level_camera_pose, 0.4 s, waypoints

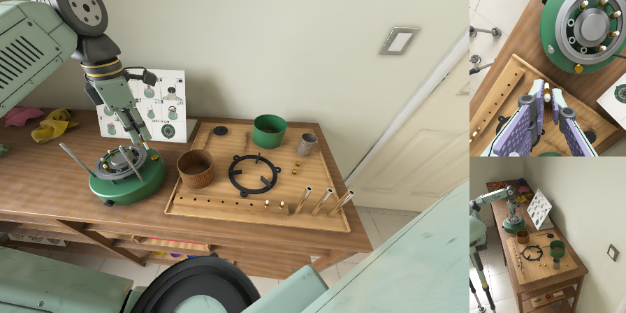R -249 268 342, 1 100 0, -51 0 86, 10. Base. Head -28 46. Camera 506, 0 72 69, 100 0 0
R438567336501600500449500586010 B500500500 E500500

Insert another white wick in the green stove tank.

R412570333500600500432500574006
